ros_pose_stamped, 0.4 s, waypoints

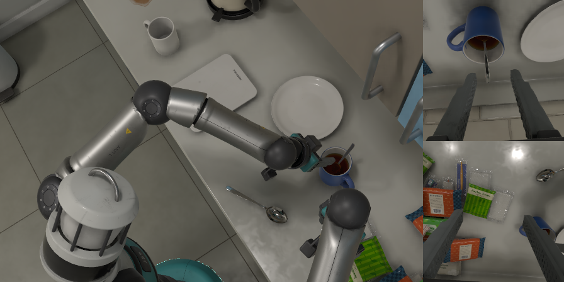R 449 -202 302, 0 0 -100, 0 100 0, 80. L 565 -4 182, 54 2 -84, -3 100 0, 45. Camera 236 -341 1434, 9 38 -92, 84 -53 -13
right_pose: {position: {x: 0.4486, y: -0.2021, z: 0.3017}, orientation: {x: 0.000, y: -1.000, z: 0.000, w: 0.000}}
right_gripper: {position: 0.0800}
left_pose: {position: {x: 0.5651, y: -0.0042, z: 0.1821}, orientation: {x: -0.012, y: 0.959, z: 0.006, w: 0.281}}
left_gripper: {position: 0.0449}

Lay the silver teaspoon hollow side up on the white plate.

right_pose: {position: {x: 0.4488, y: -0.2016, z: 0.3017}, orientation: {x: 0.000, y: -1.000, z: 0.000, w: 0.000}}
left_pose: {position: {x: 0.5794, y: -0.0216, z: 0.1590}, orientation: {x: -0.015, y: 0.952, z: 0.005, w: 0.305}}
